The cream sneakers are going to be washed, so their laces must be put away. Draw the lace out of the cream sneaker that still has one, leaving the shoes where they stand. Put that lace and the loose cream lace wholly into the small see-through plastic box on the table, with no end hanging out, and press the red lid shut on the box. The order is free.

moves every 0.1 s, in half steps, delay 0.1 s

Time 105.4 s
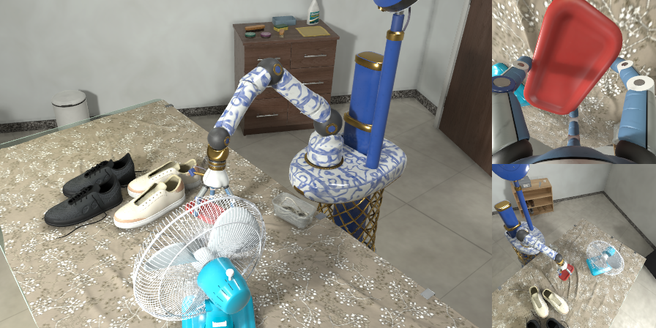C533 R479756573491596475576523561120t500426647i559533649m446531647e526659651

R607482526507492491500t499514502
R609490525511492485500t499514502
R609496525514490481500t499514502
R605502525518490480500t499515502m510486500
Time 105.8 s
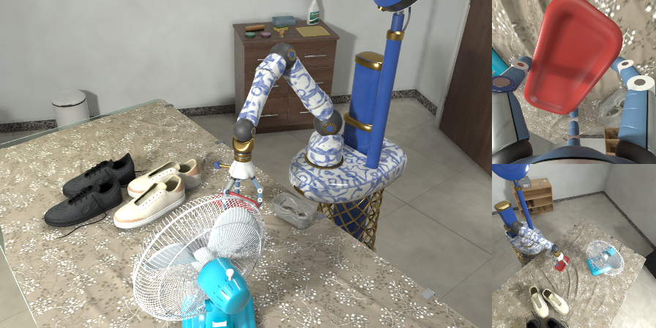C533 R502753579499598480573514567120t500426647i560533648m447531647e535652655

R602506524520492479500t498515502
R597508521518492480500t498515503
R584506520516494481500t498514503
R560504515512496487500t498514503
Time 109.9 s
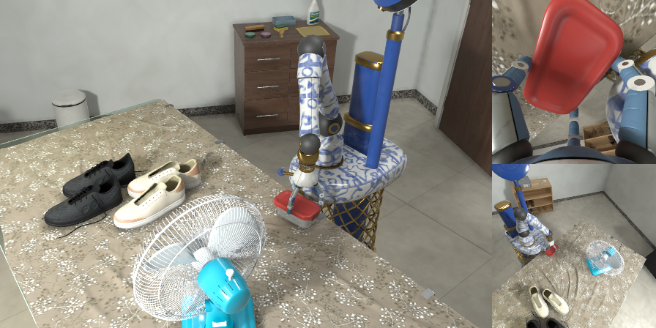C533 R553772599497600500568502573120t500426647i560533648m447531647e556643646

Rt498515502
Rt499511502m508492500
Rt500504501i500499500m502497500
Rt500499500i501500500m499500500
Rt500498500i501501500m498500500
Rt500498500i502501500m498500500
Rt500498500i503501500m497500500
Rt500496500i506503500m493503500
Rt500499500i505504499m489506500
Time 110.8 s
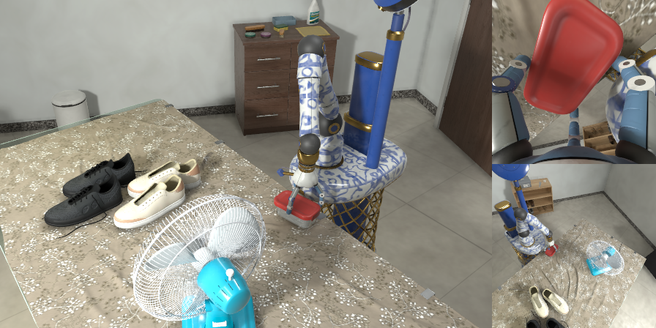C533 R553772599497600500568502573127t500422646i563535648m445532647e556644646

R500500500501502502500t500502501i503503499
Ri500501499
R500500500500500500500t500502500i499500499
Rt500501500
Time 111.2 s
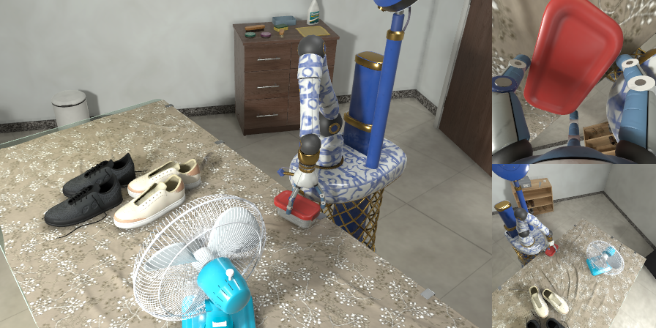C533 R553772599496600501569502572137t500423647i567538647m434538647e556644646

R500496500
R500486500
R500476500
R500466500
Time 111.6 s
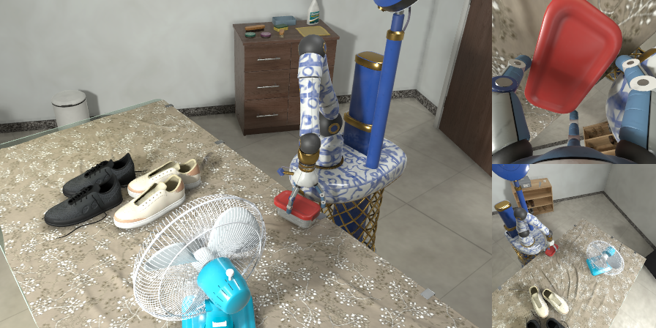C533 R553771599497600500569502573136t500423647i566538647m434538647e559642648

R499462498t500503500i498499500m502499500
R493466494496498501500t500508500i493496500m506496500
R485472491493498505500t500511500i490495500m510495500
R478480483490498506500t500506500i499500500m501500500
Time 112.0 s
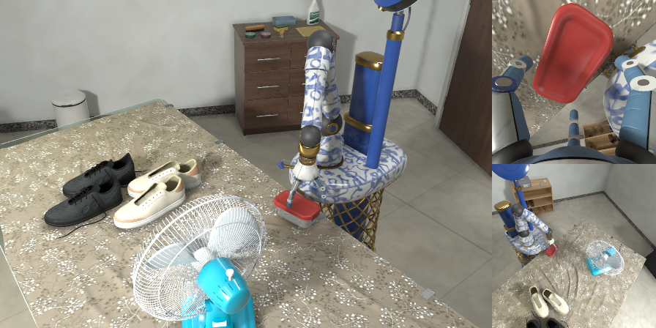C533 R552763598495600499568504573126t500429647i562535647m438536647e568640653

R472490479488496507500t500502501i496498501m504498501
R468496479487496510500t500495500i499499500m501499500
R468496479487498510500t500500499
R476502484489498509500t500503499i498499499m502499499
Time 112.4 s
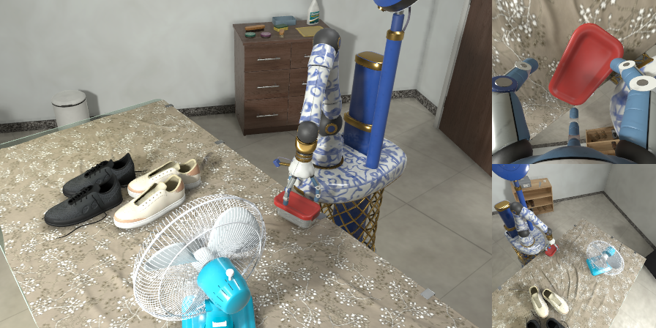C533 R545761593489599489566515574119t500431647i557533647m442533648e569640653

R483508490492498507500t500505499i498499499m502499499
R491514495t500503500i496498500m503498500
R497518499t500508501i490494501m510494501
R500520500t500499500i499499500m501499500
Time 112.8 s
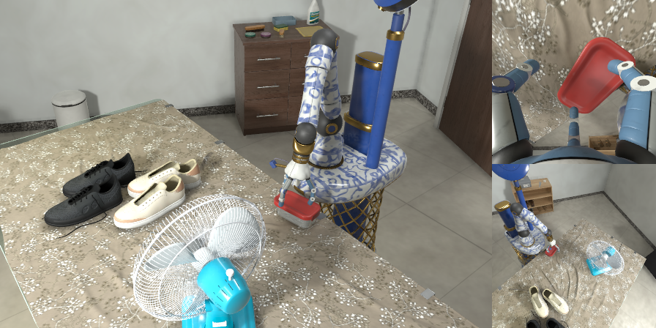C533 R542763591486598485564521574111t500435646i555531647m445532647e565640652

R500518500t500499500i502501500m498501500
R500510500t500497499m495503499
hold
hold
